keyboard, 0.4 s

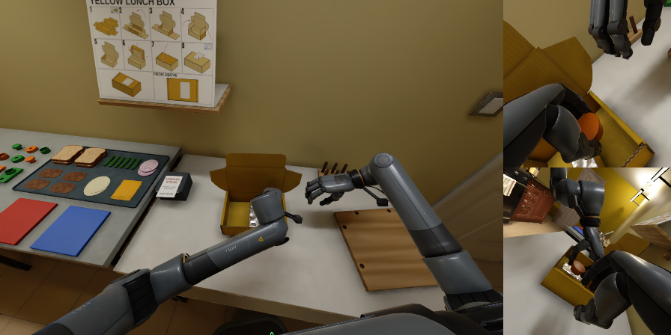R 234 559 370, -34 94 1, -94 -34 5, 34, tips 17 21 123, 26 72 124, 6 72 124, -15 72 121. L 83 607 365, 1 100 4, -24 4 -97, 38, tips 16 -17 123, 26 -71 125, 6 -71 125, -14 -65 121. Base. Camera 1503, 0 72 69, 100 0 0

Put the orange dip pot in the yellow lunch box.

L> d1 f47 w3 q1 x14
